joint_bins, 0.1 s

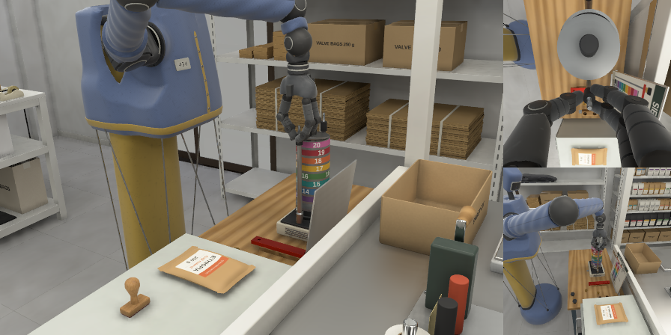R joints 120 39 -114 112 -77 19 164, 715 -210 1102, 0 -1 -100, 100 -7 0, 7, tips 0 -16 176, 15 15 178, -15 12 177. Torso joints 720. Base. Camera 1410 -1474 1556, -53 77 -36, 83 55 -4

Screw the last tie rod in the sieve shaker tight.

128 128 128 128 128 128 128 17 128 127 128 128 129 128 128 129 128 128 128 128 128
